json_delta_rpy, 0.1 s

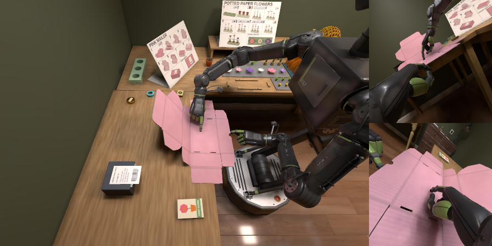R 517 -82 785, 0 4 -100, 17 98 4, 0, tips 33 78 95, 32 114 119, 5 40 64, -9 38 59, -22 37 54. L 301 4 727, 52 -24 -82, -82 10 -56, 0, tips 32 -78 95, 28 -110 121, 6 -40 64, -10 -38 59, -22 -37 55. Base. Camera 619 548 1533, -2 -63 -77, -100 0 2

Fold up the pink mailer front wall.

{"right": {"position": {"x": 1.3, "y": -0.5, "z": -0.7}, "index": {"index_x": -0.5, "index_y": -1.2, "index_z": 0.8}}, "left": {"position": {"x": 4.8, "y": 1.0, "z": 13.0}, "rotation": {"roll": 0.5, "pitch": 0.1, "yaw": -1.0}}}
